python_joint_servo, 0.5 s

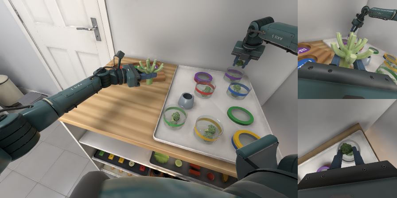R joints 110 68 -119 52 -94 69 42, 499 -695 941, 22 -34 -91, -84 -55 0, 32. L joints 73 -2 -82 47 -21 40 -91, 556 -222 965, 0 -99 -10, -100 0 0, 33. Torso joints 331. Base. Head -21 43. Camera 106 -30 1264, 68 -27 -68, -37 -93 0
right.servo_j([1.926, 1.195, -2.070, 0.907, -1.636, 1.197, 0.726])
right.gripper.move(0.032)
left.servo_j([1.278, -0.038, -1.434, 0.826, -0.362, 0.707, -1.596])
left.gripper.move(0.033)
torso.move(0.331)
base.move(0.000, 0.000, 0.000)
head.move(-0.375, 0.754)

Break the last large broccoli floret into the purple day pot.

right.servo_j([1.800, 1.192, -2.073, 0.904, -1.616, 1.071, 0.761])
right.gripper.move(0.021)
left.servo_j([1.278, -0.037, -1.434, 0.828, -0.362, 0.706, -1.596])
left.gripper.move(0.020)
